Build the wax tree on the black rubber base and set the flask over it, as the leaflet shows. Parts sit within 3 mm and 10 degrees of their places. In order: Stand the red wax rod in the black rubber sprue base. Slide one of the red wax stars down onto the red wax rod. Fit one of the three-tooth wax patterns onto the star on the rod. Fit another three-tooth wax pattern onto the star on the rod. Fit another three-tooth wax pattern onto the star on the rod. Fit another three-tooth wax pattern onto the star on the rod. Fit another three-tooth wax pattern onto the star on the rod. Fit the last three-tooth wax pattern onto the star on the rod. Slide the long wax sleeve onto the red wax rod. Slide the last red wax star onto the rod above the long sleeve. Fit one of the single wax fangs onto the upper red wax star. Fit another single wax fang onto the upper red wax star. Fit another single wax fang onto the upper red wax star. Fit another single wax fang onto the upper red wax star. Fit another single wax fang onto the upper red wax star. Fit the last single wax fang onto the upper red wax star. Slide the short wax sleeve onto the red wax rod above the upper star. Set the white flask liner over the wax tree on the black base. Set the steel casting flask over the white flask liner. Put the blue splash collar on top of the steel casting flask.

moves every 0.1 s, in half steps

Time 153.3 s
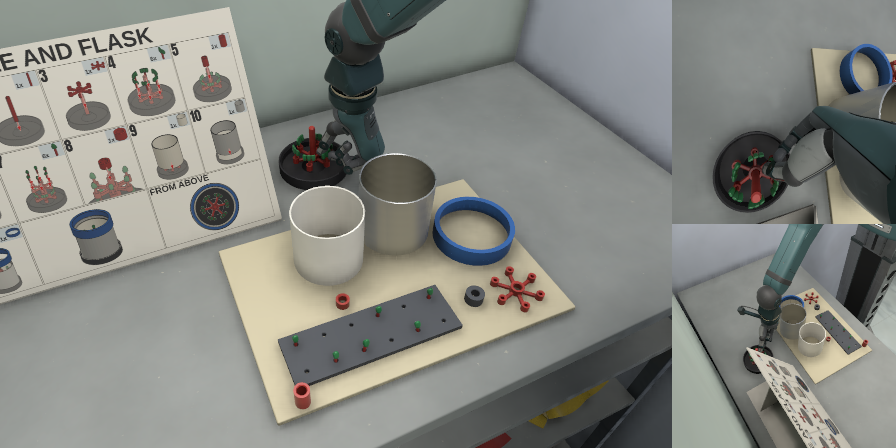C547 R496638414444577530569564466000t521525625i520540614m506540563e549523352

R497500495500514500500
R498500499
hold
R500500500500500500500
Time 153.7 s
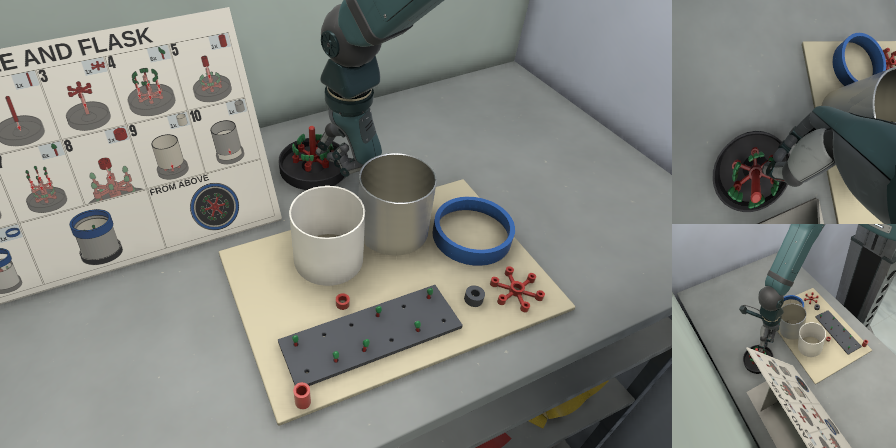C547 R496638413446577533567564462000t521525625i520540614m506540563e548523352

Rt502496500i500501501
Ri500502501
Rt502495500i500502502
Rt500497500
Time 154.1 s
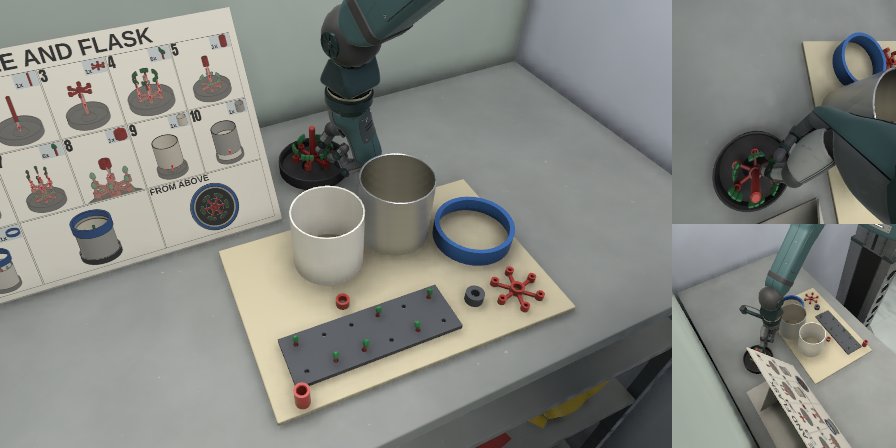C547 R495638413446577533567564462005t523521625i520541615m506540563e548523352

Rt498498501
hold
hold
hold
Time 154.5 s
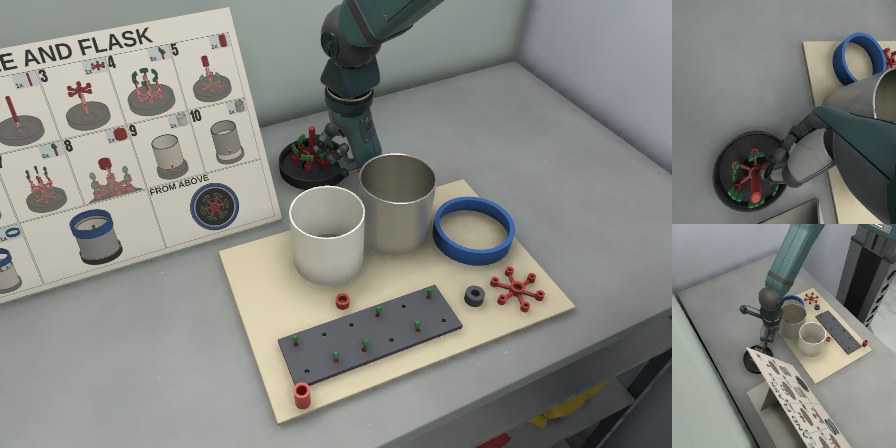C547 R495638413446577533567564462007t521519626i520542616m506540563e548523352

hold
Rt499500500
hold
hold
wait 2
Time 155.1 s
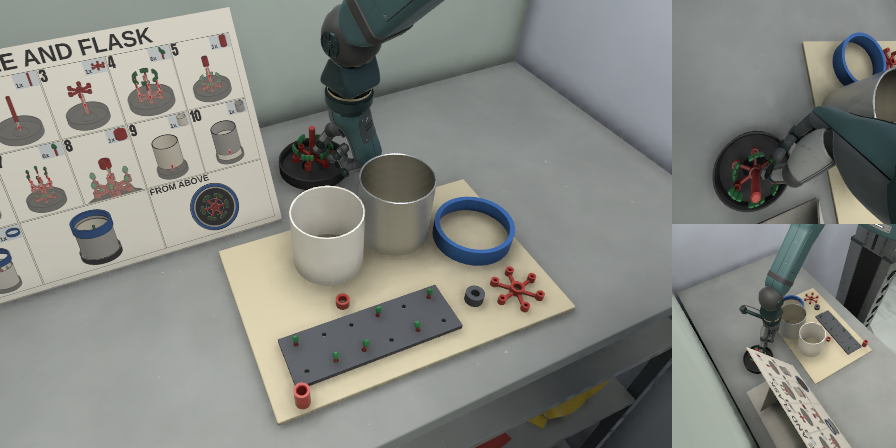C547 R495638413446577533567564462007t520519626i520542616m506540563e548523352

R501498498t500502499
R504496498
R504492498
R504486498
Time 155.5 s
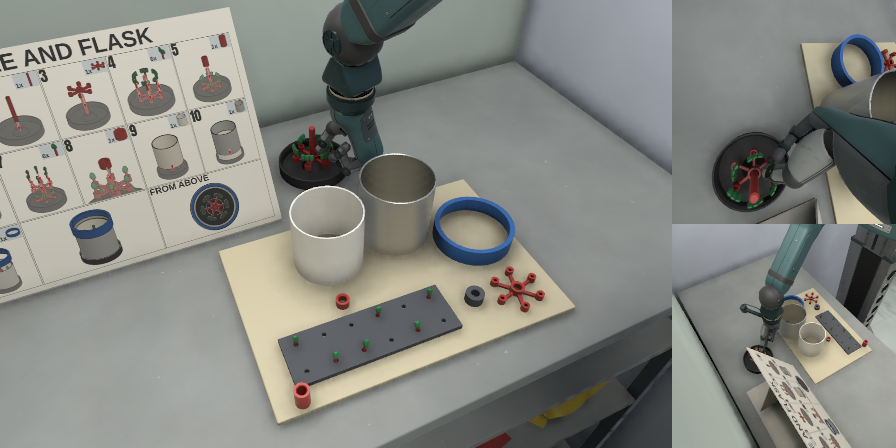C547 R496637413446577533567564462005t520521625i520542616m506540563e548522352

R503476500500498500500
R503470503500494500500
R511478509501478498500
R516490515501458498500
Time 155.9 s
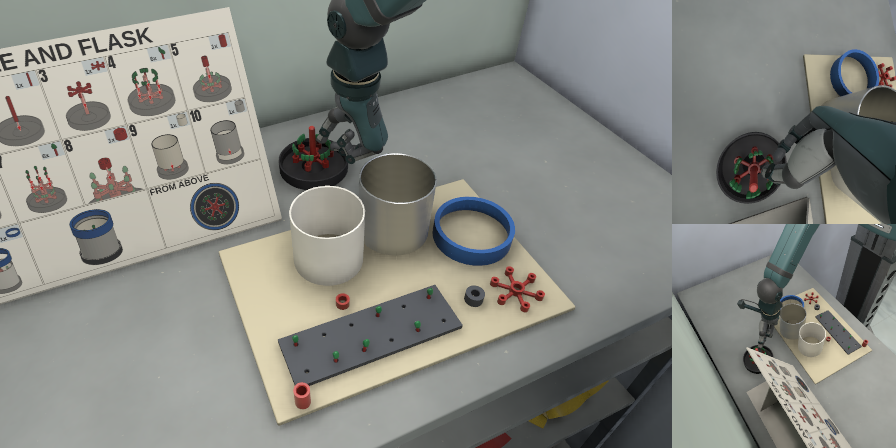C547 R498632414442577527571564470005t520521625i520542616m506540563e550518352

R517500527503442497500
R512500533503430497500
R506502536503426497500
R499502536503426497500
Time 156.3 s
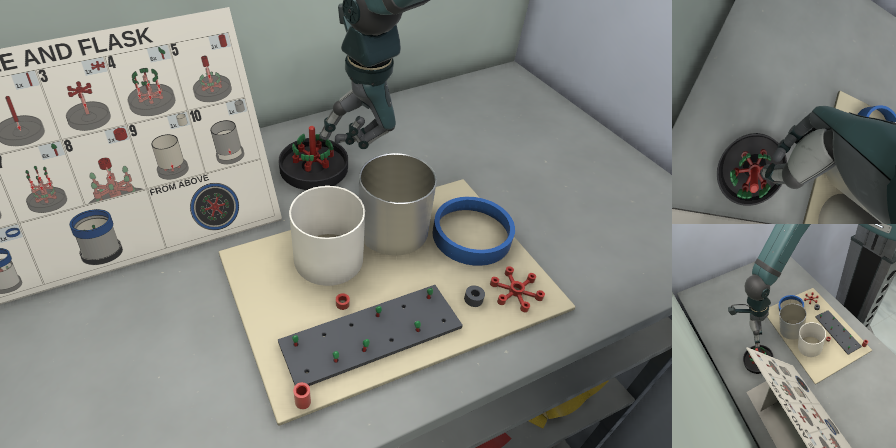C547 R500632419438578498578562509005t520521625i520542616m506540563e553521355

R496502530503434497500
R493500525501446498500
R493504518501460498500
R495508512503474500500
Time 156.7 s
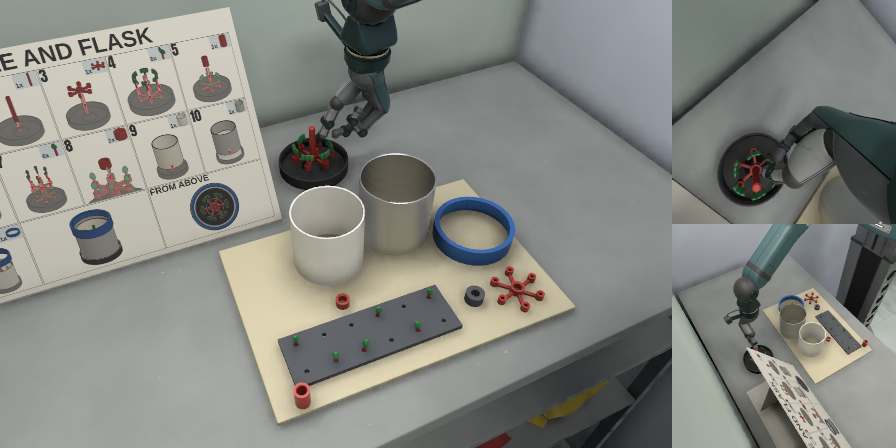C547 R499633423443579478571561535005t520521625i520542616m506540563e555531357

R498506506502486501500
hold
hold
Ri500498498
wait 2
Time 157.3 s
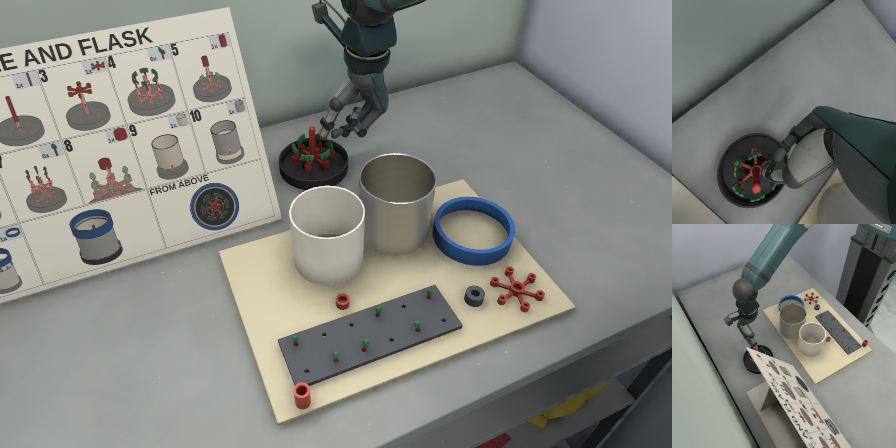C547 R498633423445579475569561540004t520521625i520540614m506540563e555533358

Ri500499499
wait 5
R500508497t500499501
R498516496500498500500
R498518496t500498501
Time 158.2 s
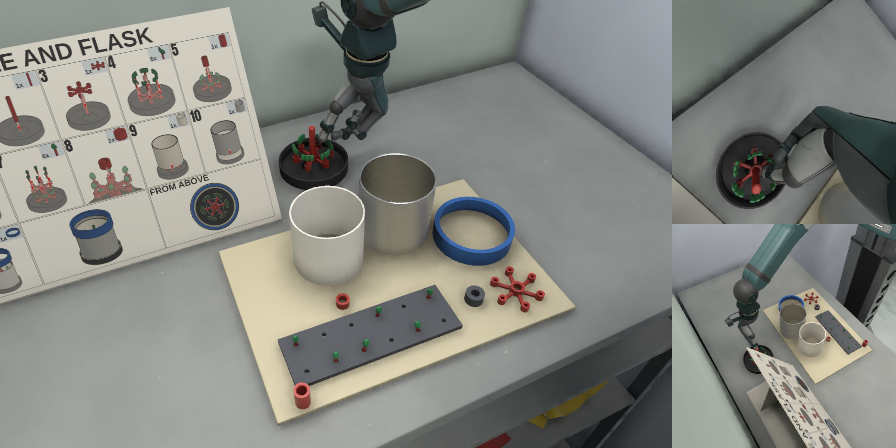C547 R498635423445579475569561540005t520520625i520540614m506540563e555534358

R498516499t500498500
R500512500
R500510500
hold
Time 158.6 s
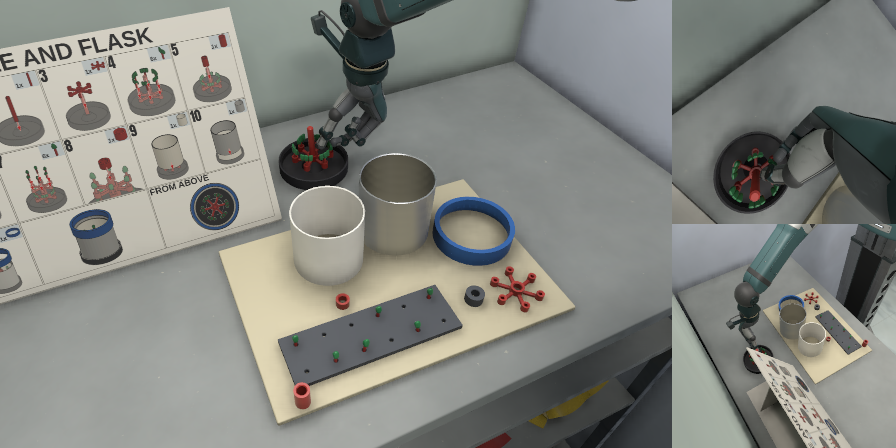C547 R498638423445579475568561541007t520518626i520540614m506540563e554537357

hold
hold
hold
Rt499505500
hold
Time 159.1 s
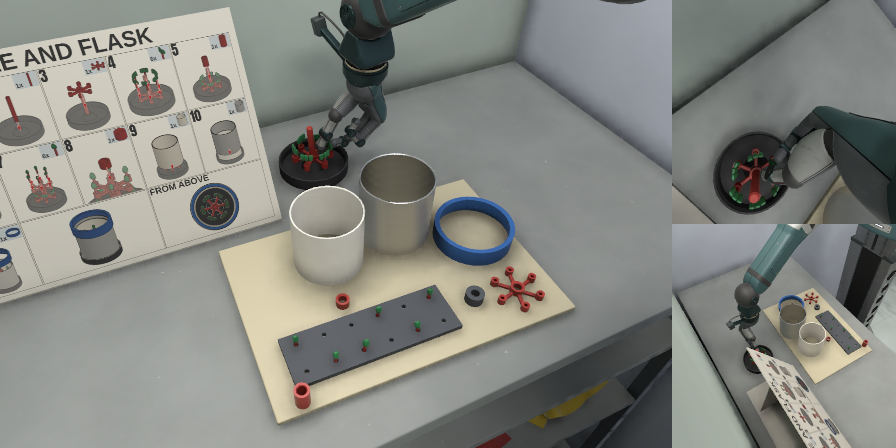C547 R498638423445579475568561541006t520519626i520540614m506540563e554537357

Rt500505500
Rt500505500
Rt501505500
Rt501505500
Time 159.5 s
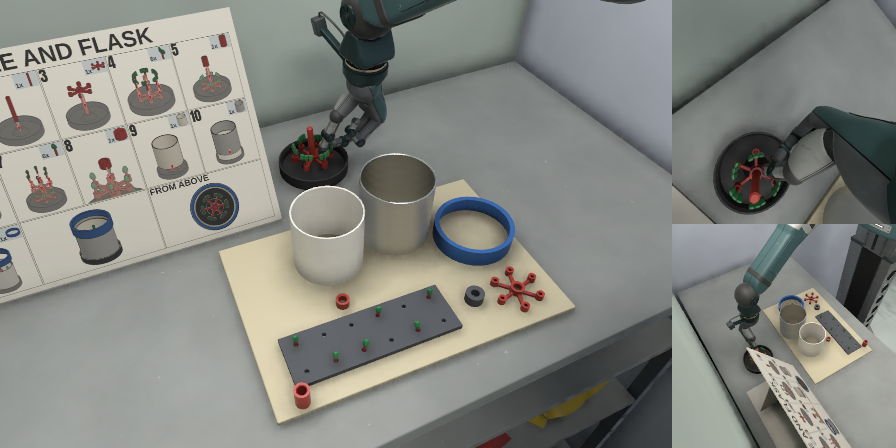C547 R498638423445579475568561541000t520525626i520540614m506540563e554537357

Rt501506499
Rt501507499i500499499
Ri500498499
Rt501506499i501497498
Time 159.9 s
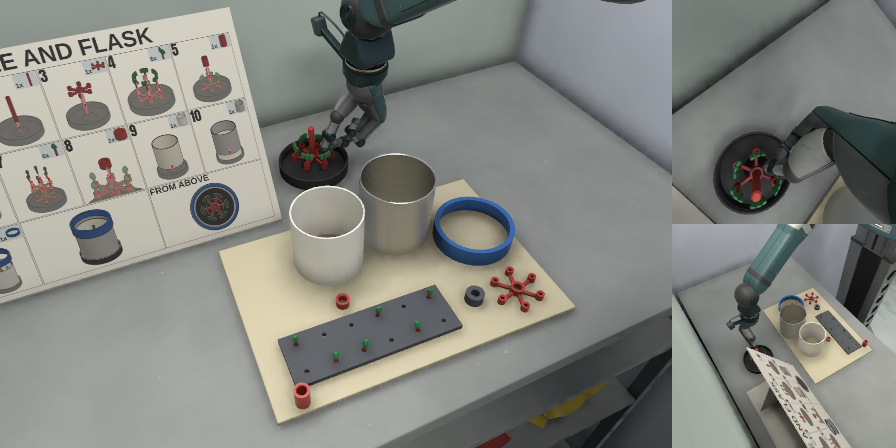C547 R498638423445579475568561541000t521528625i520541615m506540563e554537357

Rt501505499
Ri500497498
hold
hold
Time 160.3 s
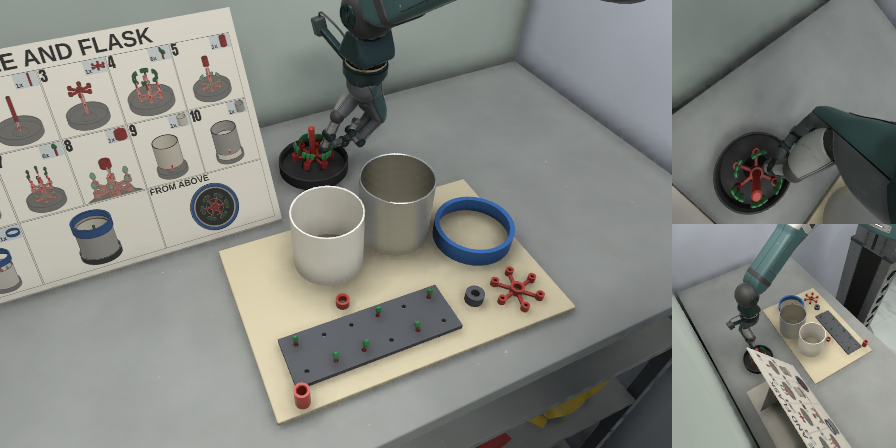C547 R498638423445579475568561541000t521528626i520541615m506540563e554537357

hold
hold
hold
R501498496498512499500
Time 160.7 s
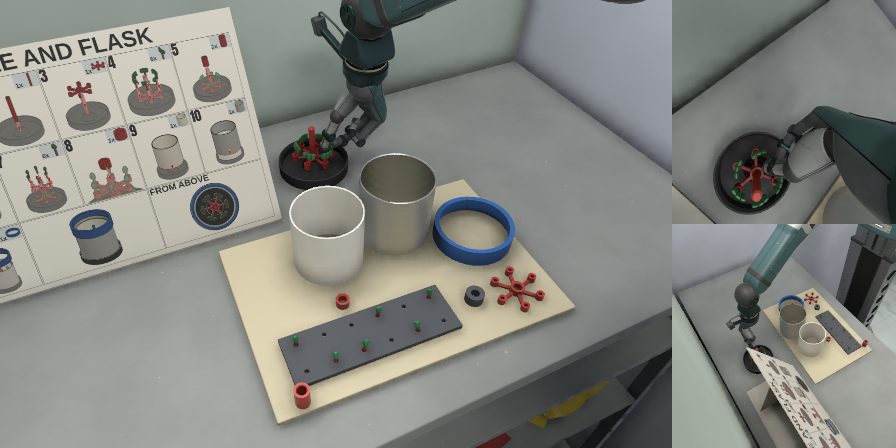C547 R498638423445579475568561541000t521527626i520541615m506540563e554537357

R502498491496524499500
R502498488496532499500
R503500484497538500500
R501498483499540502500
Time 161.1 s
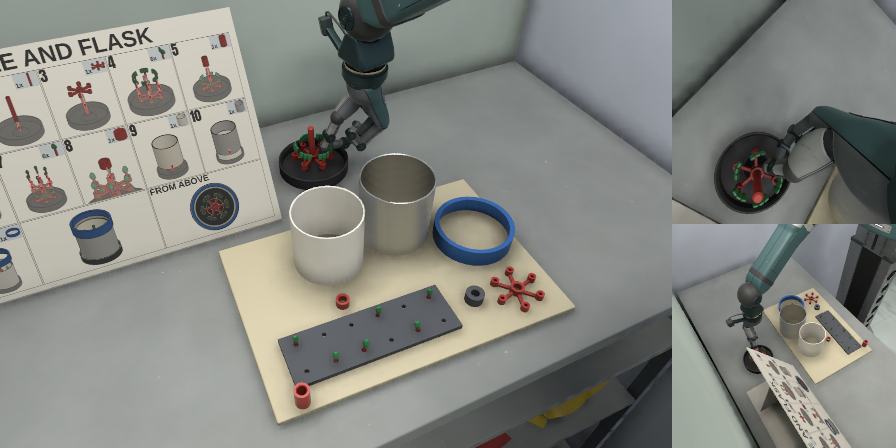C547 R498638421441579485576561523000t521527626i520541615m506540563e554533357

R501500483500538503500
R498500483500538503500
R498500483500538503500
R498500483500538503500
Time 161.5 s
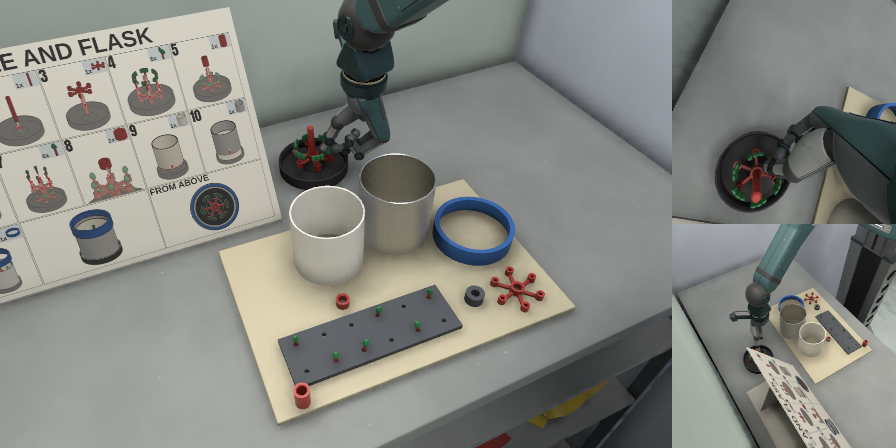C547 R498638418438578503578562502000t521527626i520541614m506540563e552527355

R497500485500538503500
R495500483499540502500
R493500484499540502500
R491500485499538502500
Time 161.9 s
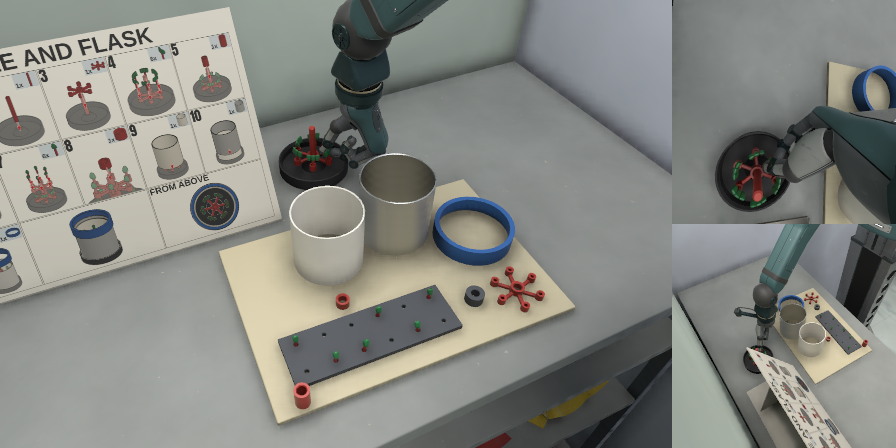C547 R497637415440577521574564479000t521527626i520541614m506540563e550524353

R491502485499536502500
R492500488500532503500
R495500491500526503500
R497500495499514502500
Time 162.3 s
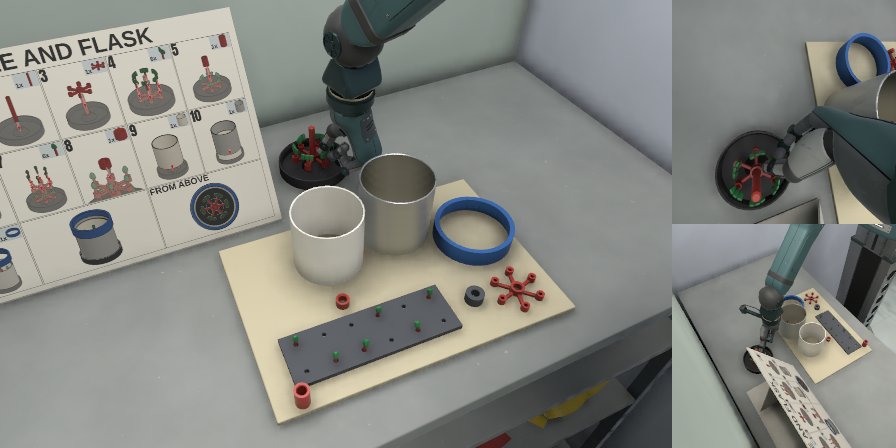C547 R495638414444576533567565464000t521527626i520541614m506540563e548523352

hold
hold
R502500501500500500500
hold
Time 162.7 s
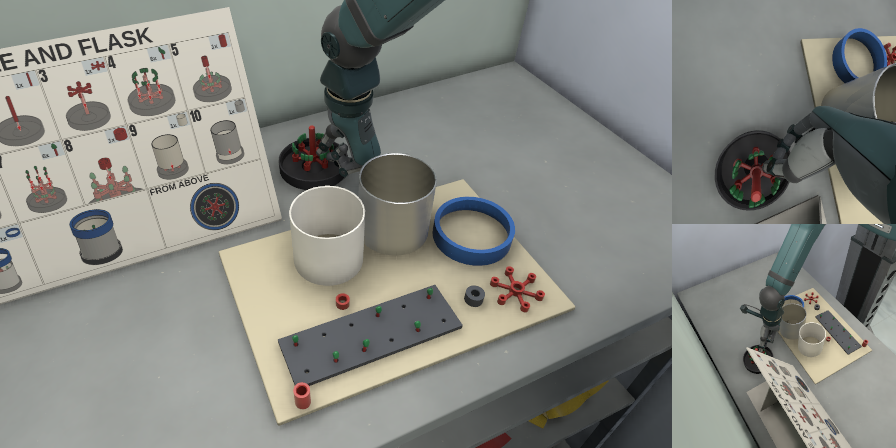C547 R495638413445576535565565461000t521527626i520541615m506540563e548523352

hold
hold
hold
hold
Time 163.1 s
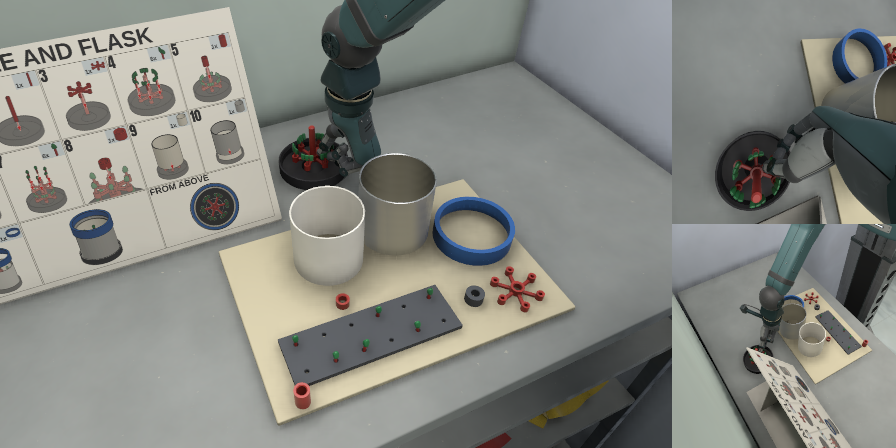C547 R495638413445576535565565461000t521527626i520541615m506540563e548523352

Rt501497500i500499500
Rt503496500
Rt503495500i500498500
Rt503495500i500499500
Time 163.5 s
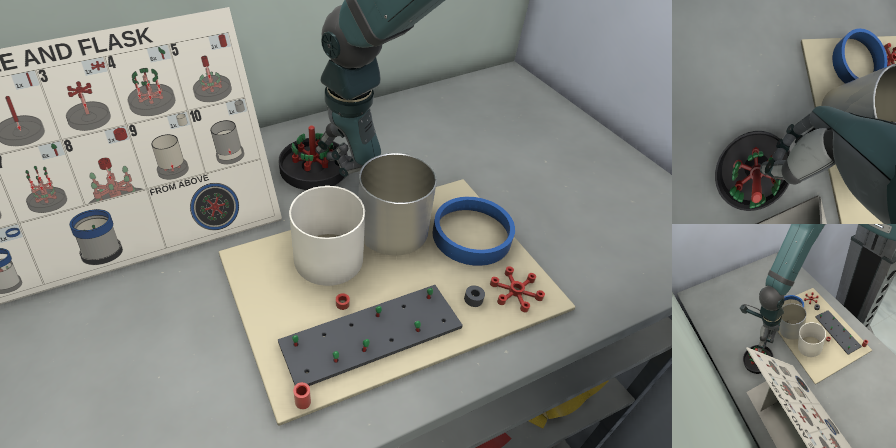C547 R495638413445576535565565461002t524523626i520540615m506540563e548523352

Rt500496500i500500501
Rt498496500i501502502
Rt498496500i501502501
hold
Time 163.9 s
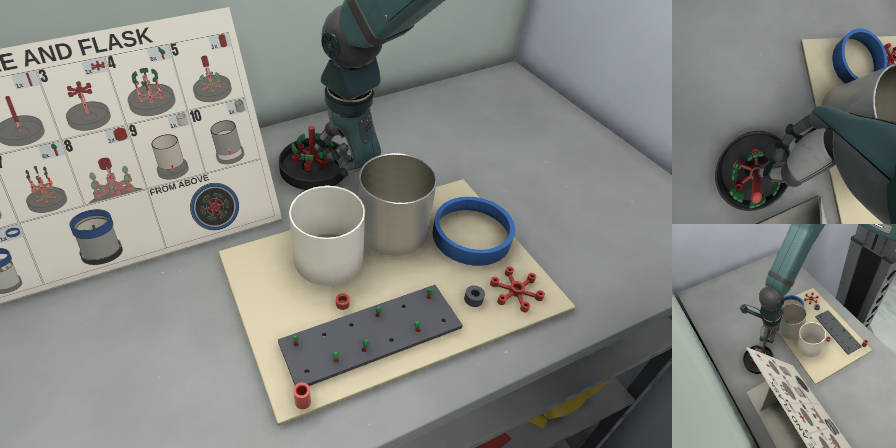C547 R495638413445576535565565461007t523519626i521541616m506540563e548523352

Rt499497500
Rt498499500
Rt498500500
Rt498501500
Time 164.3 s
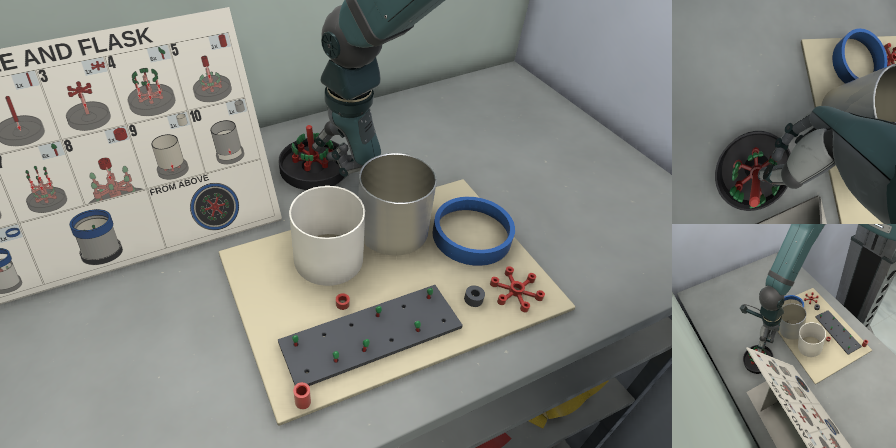C547 R495638413445576535565565461009t521517626i521541616m506540563e548523352

hold
Rt499501500
Rt500501500
R501500498t500503499i499500500
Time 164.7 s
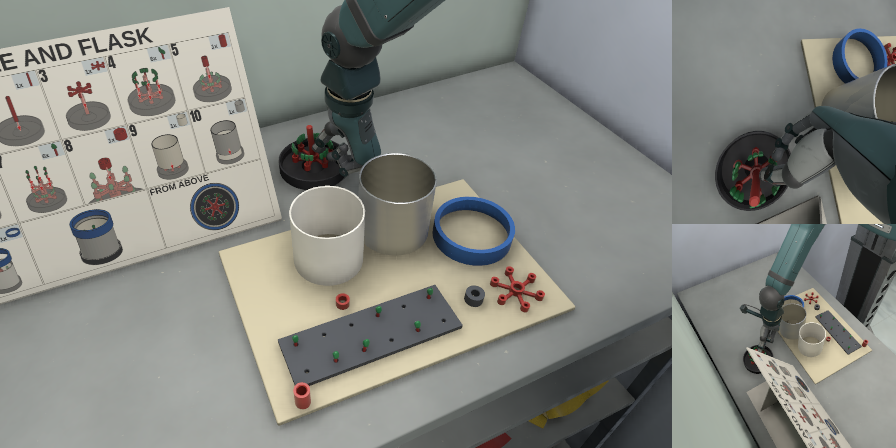C547 R495638413445576535565565461008t520518626i521541616m506540563e548523352

R503498497
R503496497
R503490500
R503482500
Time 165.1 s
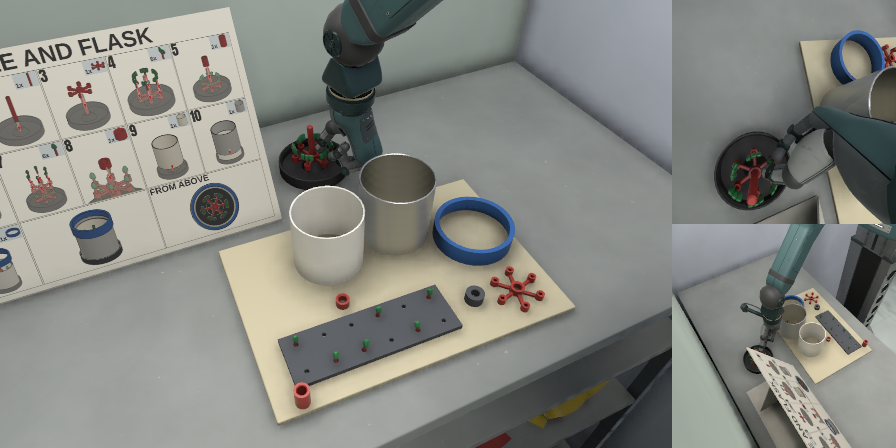C547 R496637413445576535565565461005t521520625i520541616m506540563e548521351

R504474501500494500500
R509472505501486498500
R514482514500466497500
R518496522501448496500
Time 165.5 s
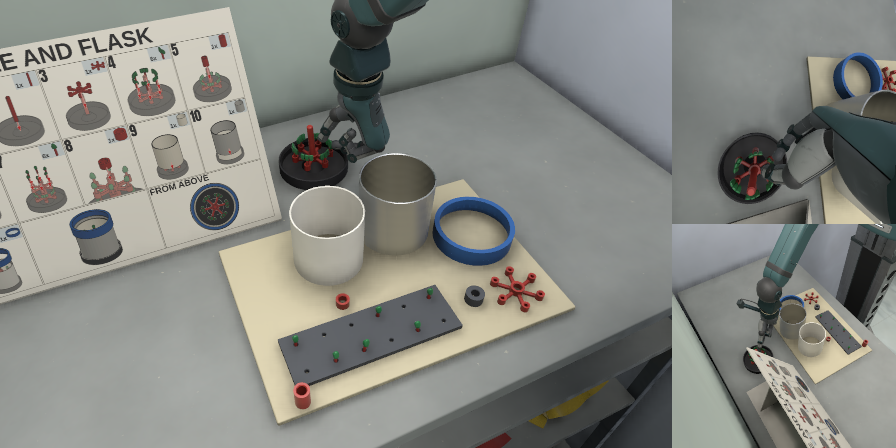C547 R498632414441577526572564473005t521521625i520541616m506540563e550517352

R513502531501432496500
R508502538503424497500
R501502537503428497500
R496500533503438497500
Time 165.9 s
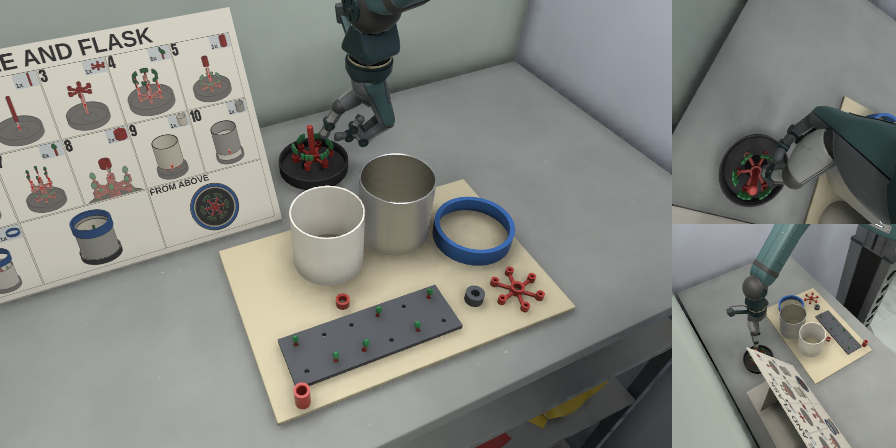C547 R499632421438578495577562513005t521521625i520541616m506540563e553523356

R494504523501454498500
R496506515501468498500
R499506507500484500500
R500502503
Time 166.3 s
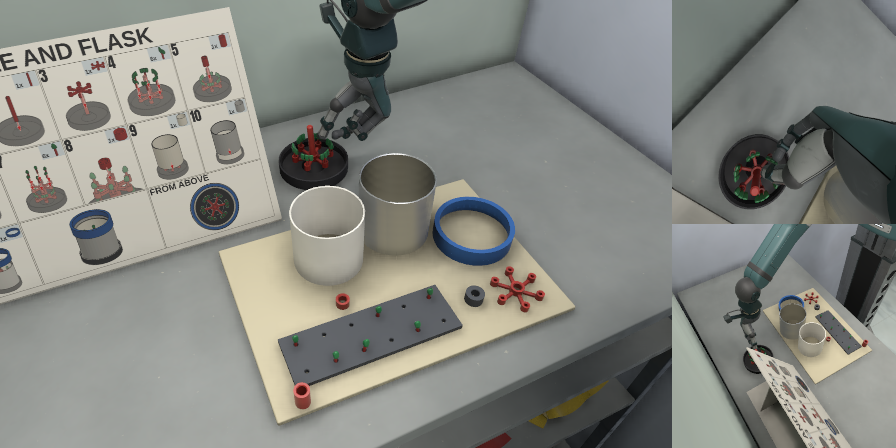C547 R499633423441579483574561528005t521521625i520541616m506540563e554530357

hold
hold
Ri500498498
hold
hold
